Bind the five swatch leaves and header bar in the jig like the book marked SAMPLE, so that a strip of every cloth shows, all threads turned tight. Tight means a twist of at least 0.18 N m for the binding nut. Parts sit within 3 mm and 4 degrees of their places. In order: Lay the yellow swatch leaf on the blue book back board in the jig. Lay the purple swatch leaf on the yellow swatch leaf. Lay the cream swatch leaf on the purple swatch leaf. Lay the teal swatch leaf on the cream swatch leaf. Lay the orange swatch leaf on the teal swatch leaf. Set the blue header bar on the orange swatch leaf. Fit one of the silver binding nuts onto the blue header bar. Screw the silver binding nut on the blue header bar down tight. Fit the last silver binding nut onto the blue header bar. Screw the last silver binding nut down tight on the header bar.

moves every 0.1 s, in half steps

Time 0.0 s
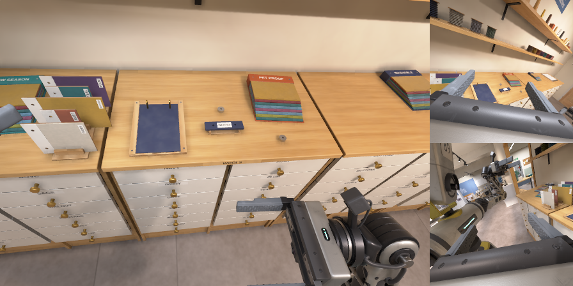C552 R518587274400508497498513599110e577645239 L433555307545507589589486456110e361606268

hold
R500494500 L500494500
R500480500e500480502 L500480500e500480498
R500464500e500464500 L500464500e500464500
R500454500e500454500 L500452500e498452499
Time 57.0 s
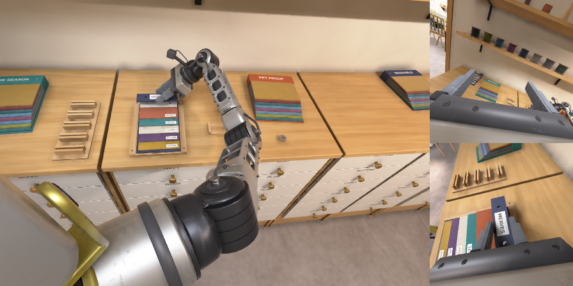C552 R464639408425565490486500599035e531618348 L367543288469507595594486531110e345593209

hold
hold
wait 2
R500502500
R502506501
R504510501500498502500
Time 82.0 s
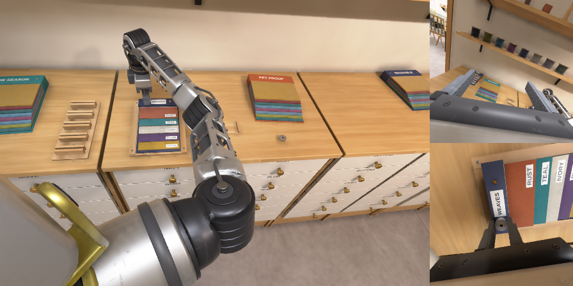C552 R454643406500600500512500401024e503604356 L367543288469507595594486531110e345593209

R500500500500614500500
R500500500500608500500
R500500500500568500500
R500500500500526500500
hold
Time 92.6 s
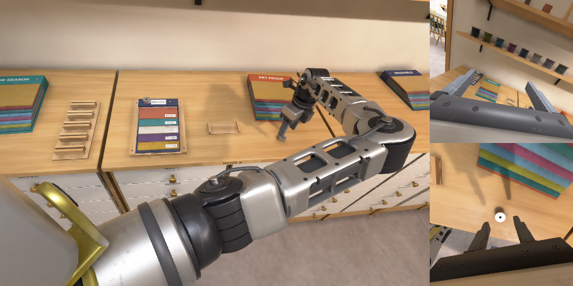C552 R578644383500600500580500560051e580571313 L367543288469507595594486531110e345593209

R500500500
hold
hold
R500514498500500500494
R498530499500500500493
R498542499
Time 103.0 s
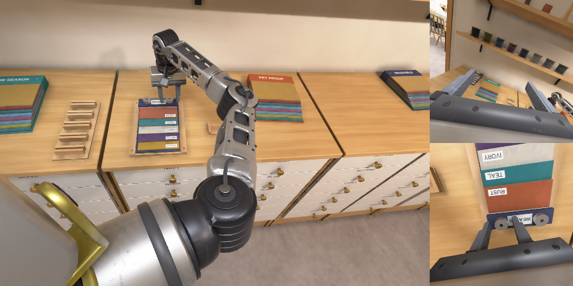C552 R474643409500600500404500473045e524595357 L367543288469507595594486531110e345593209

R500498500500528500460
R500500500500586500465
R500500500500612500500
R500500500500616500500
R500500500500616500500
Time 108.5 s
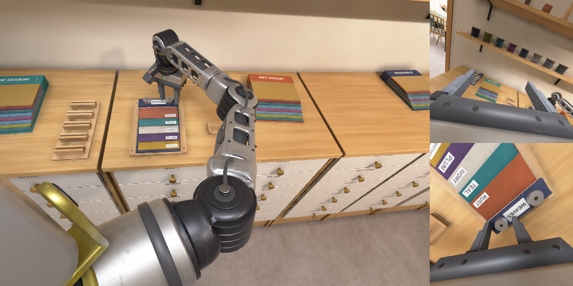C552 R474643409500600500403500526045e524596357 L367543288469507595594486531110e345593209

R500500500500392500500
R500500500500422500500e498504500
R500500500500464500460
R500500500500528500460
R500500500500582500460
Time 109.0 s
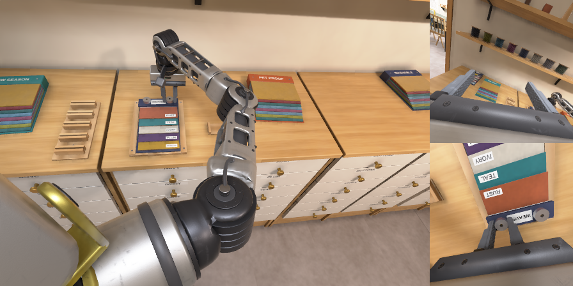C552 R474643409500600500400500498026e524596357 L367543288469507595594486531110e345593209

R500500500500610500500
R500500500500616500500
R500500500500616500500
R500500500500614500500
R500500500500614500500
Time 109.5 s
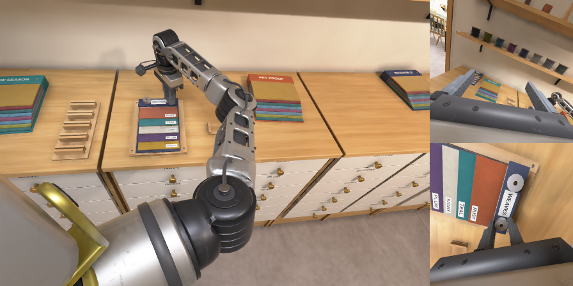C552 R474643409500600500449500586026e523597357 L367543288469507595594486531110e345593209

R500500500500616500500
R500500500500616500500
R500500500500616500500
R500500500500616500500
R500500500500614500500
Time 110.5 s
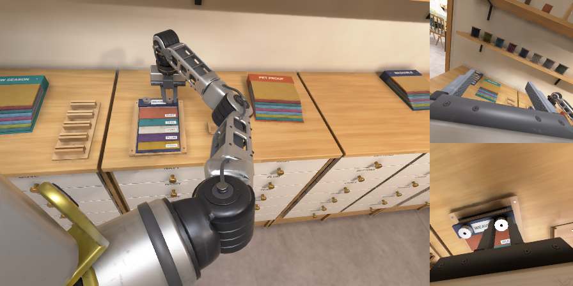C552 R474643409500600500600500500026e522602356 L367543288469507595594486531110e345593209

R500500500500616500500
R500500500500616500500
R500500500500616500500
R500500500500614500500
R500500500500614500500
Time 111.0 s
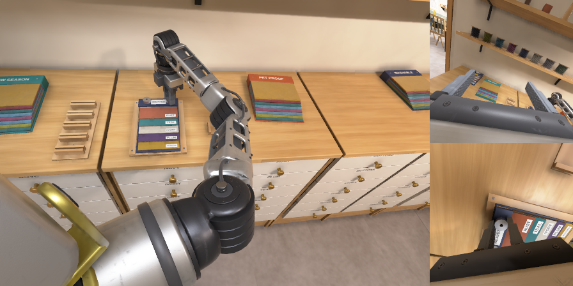C552 R474643409500600500549500413026e521604356 L367543288469507595594486531110e345593209

R500500500500616500500
R500500500500616500500e489516497
R500500500500614500500
R500500500500608500500
R500500500500568500500
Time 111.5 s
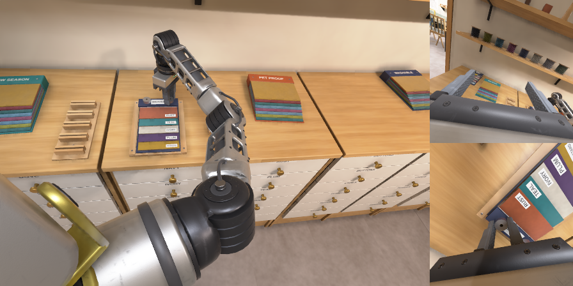C552 R474643409500600500453500412026e518607355 L367543288469507595594486531110e345593209

R500500500500526500500
hold
hold
R500500500500500500519
hold
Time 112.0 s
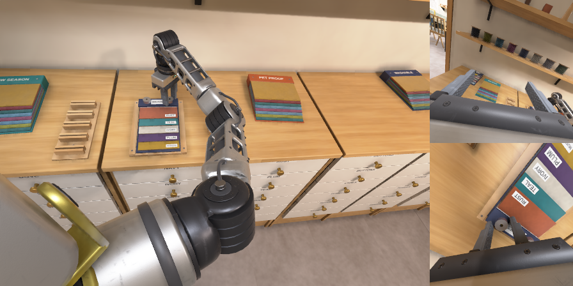C552 R474643409500600500449500414045e518608355 L367543288469507595594486531110e345593209

hold
hold
R500500500500492500500
R500500500500454500500
R500500500500412500500
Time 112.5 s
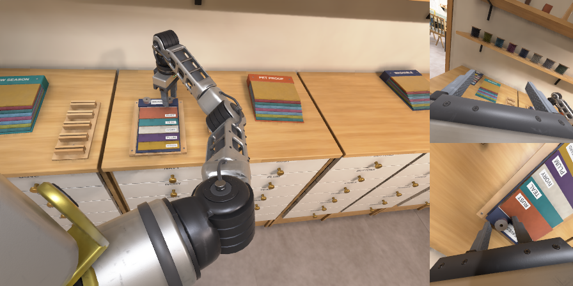C552 R474643409500600500469500405045e518607355 L367543288469507595594486531110e345593209

R500500500500392500500
R500500500500388500500
R500498500500386500500
R500500500500386500500
R500500500500388500500
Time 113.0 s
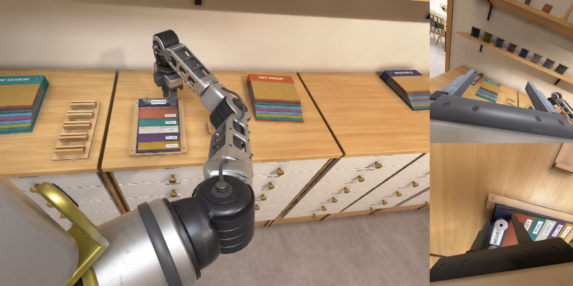C552 R474643409500600500566500425045e521604356 L367543288469507595594486531110e345593209

R500500500500388500500
R500500500500386500500
R500500500500386500500
R500500500500388502500
R500500500500388500500
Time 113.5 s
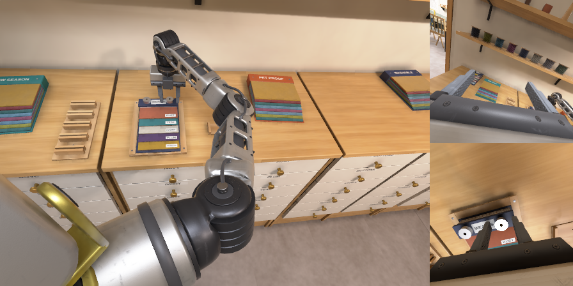C552 R474643409499600500598501518045e522601356 L367543288469507595594486531110e345593209

R500500500500388500500
R500500500500386500500
R500500500500386500500e500498500
R500500500500388500500
R500500500500388500500
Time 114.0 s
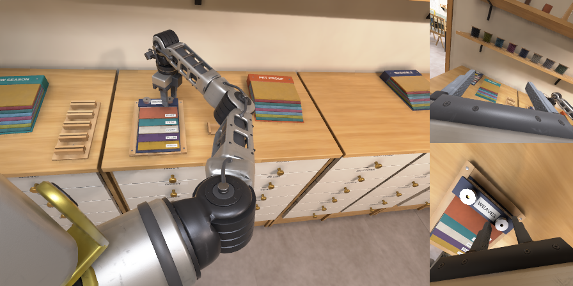C552 R474643409500600500534500594045e523599357 L367543288469507595594486531110e345593209

R500500502500388500500
R500500500500386500500
R500500500500386500500
R500500500500388500500
R500500500498388500500
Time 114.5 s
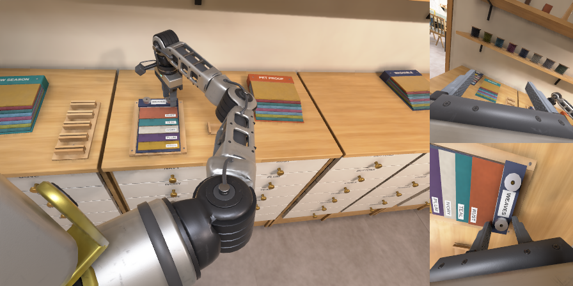C552 R474643409500600500436500577045e523597357 L367543288469507595594486531110e345593209

R500500500500386500500
R500498500500386500500
R500500500500388500500
R500500500500394500500
R502500500500422500500
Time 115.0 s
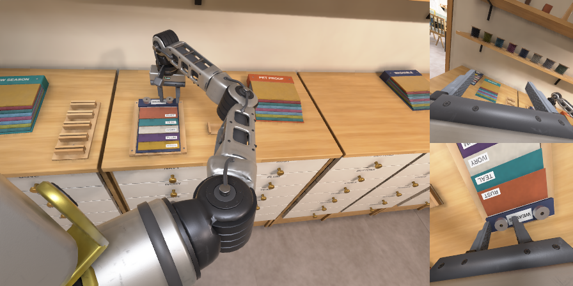C552 R474643409500600500401500489045e524595357 L367543288469507595594486531110e345593209

R500498500500454500460
R500500500500480500460
R500500500500494500466
hold
R500502500500508500500
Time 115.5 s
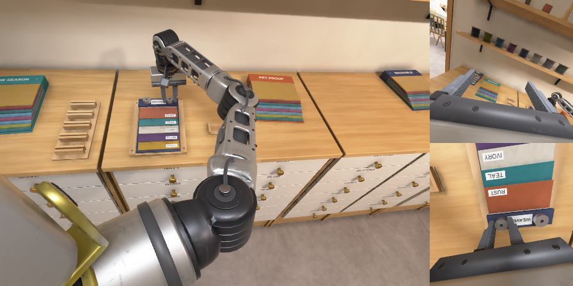C552 R474643409500600500403500475026e524595357 L367543288469507595594486531110e345593209

R500502500500550500500
R500502500500594500500
R500502500500614500500
R500502500500618500500
R500502500500618500500e496514499
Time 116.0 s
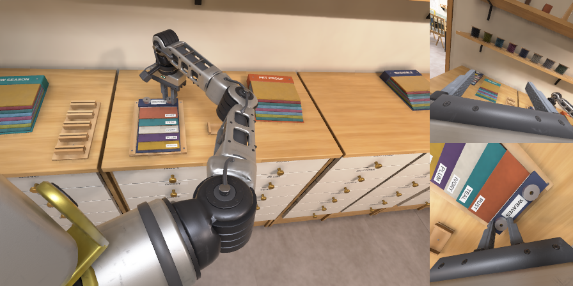C552 R474643409500600500420500559026e524596357 L367543288469507595594486531110e345593209

R500502500500618500500
R500502500500620500500
R500502500500620500500
R500502500500620500500
R500502500500618500500
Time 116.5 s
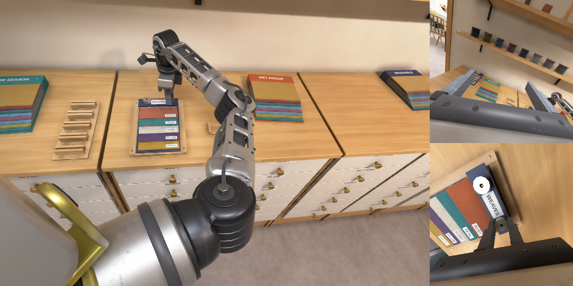C552 R474643409500600500516500599026e523599357 L367543288469507595594486531110e345593209

R500502500500618500500
R500502500500620500500
R500502500500620500500
R500502500500620500500
R500502500500618500500
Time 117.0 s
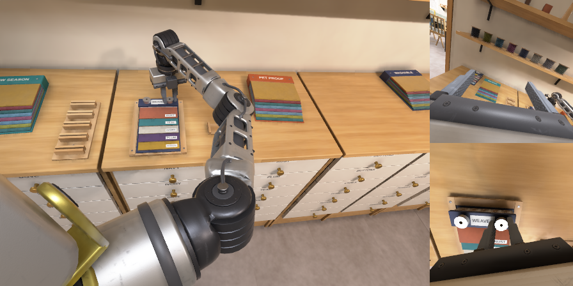C552 R474643409500600500595500532026e522600357 L367543288469507595594486531110e345593209

R500502500500618500500
R500502500500620500500
R500502500500620500500e493514498
R500502500500620500500
R500500500500620500500
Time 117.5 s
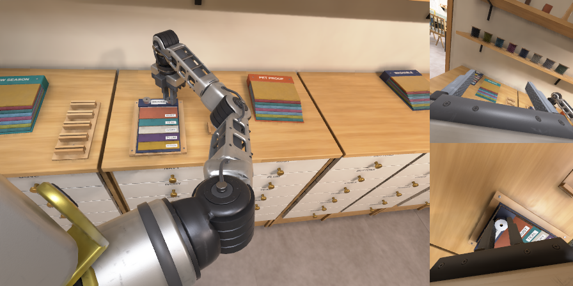C552 R474643409500600500572500431025e521603356 L367543288469507595594486531110e345593209

R500500500500620500500
R500500500500620500500
R500500500500620500500
R500500500500616500500
R500500500500596500500e491514496
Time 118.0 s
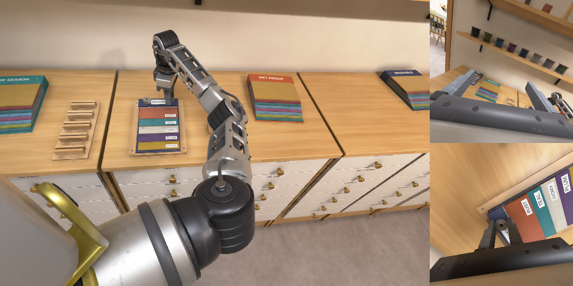C552 R474643409500600500476500403024e519606355 L367543288469507595594486531110e345593209

R500500500500570500500
R500500500500544500500
R500500500500526500500
R500500502500514500500
hold
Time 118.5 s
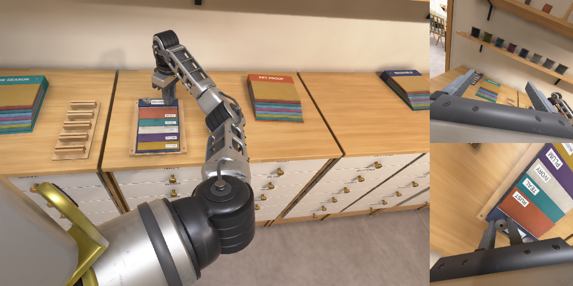C552 R474643409500600500450500413024e518607355 L367543288469507595594486531110e345593209

hold
R500500502500504500520
hold
hold
hold
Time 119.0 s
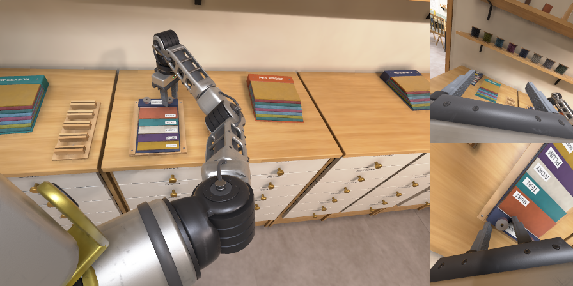C552 R474643409500600500449500414044e518607355 L367543288469507595594486531110e345593209

R500490498500500500504
R500472498502500500500
R501456498510494499505
R503448495521484501500
R506448492531476500504
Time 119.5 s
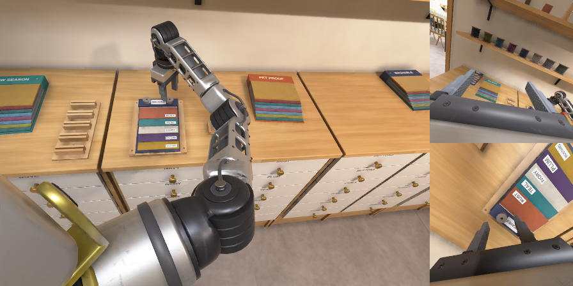C552 R475634408500599511456509411057e521606355 L367543288469507595594486531110e345593209

R506454490539472500500
R505460488544470501504
R505460488544470501500
R505460488541470500504
R503458487541470500500
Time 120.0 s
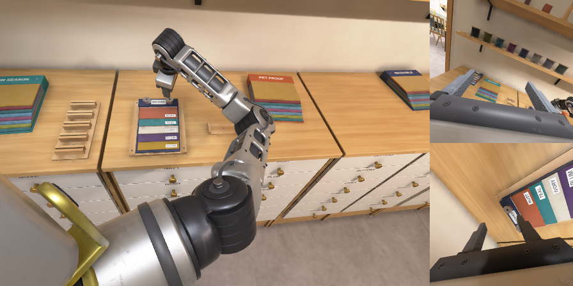C552 R476624406493590544478542412065e537606351 L367543288470507595594486531110e345593209

R500458485541470500503
R501460487537472501500
R501468489531476500500
R500480492520484499500
R501488496510492499500
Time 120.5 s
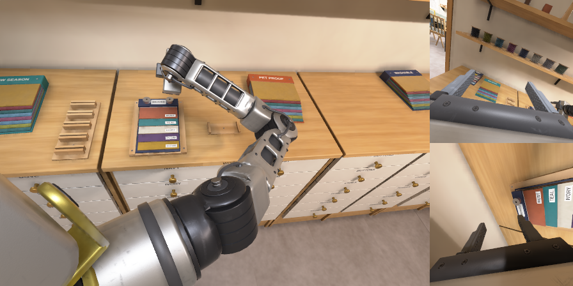C552 R476614402480572567497568426068e549605346 L367543288470507595594486531110e345593209

R500494500504496501500
R500498500
hold
hold
hold
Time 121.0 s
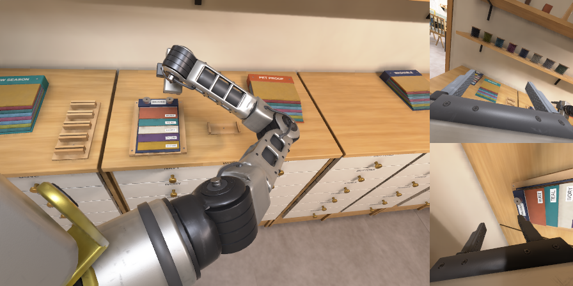C552 R476614402479571567498569427068e551604345 L367543288469507595594486531110e345593209

hold
hold
hold
hold
hold
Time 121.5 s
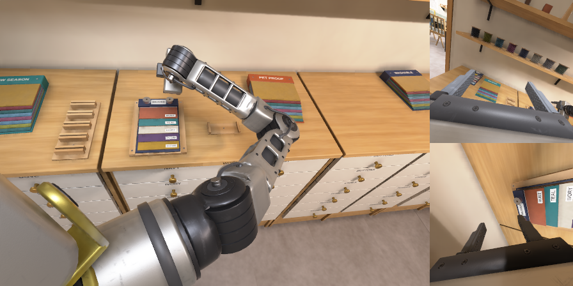C552 R476614402479571567498568427068e550604345 L367543288469507595594486531110e345593209

done
